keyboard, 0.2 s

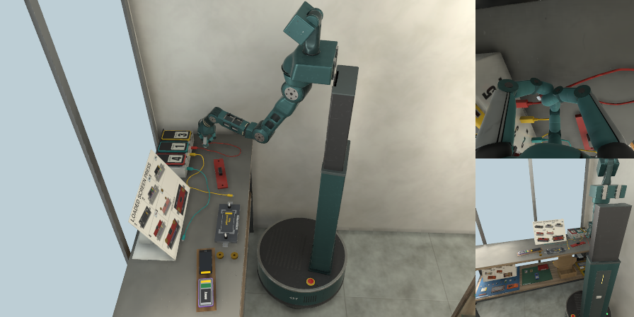R -242 1621 1814, -5 100 -2, 78 3 -63, 9, tips 0 -11 136, -12 -7 126, -12 7 135. Base. Camera 1646, -3 69 72, 100 5 0

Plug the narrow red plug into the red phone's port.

> a1 r3 s4 x9
